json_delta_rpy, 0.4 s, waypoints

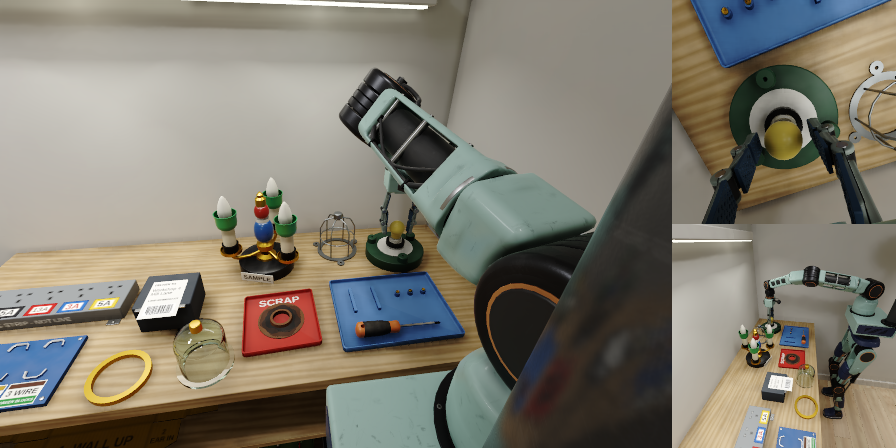R 674 -113 103, 0 0 -100, 8 100 0, 62. Base. Camera -87 187 580, 85 -13 -51, -14 -99 2

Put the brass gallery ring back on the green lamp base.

{"arm": {"position": {"x": -13.2, "y": -6.5, "z": 46.6}, "rotation": {"roll": 0.0, "pitch": -0.1, "yaw": 3.1}, "grip": 0.74}}
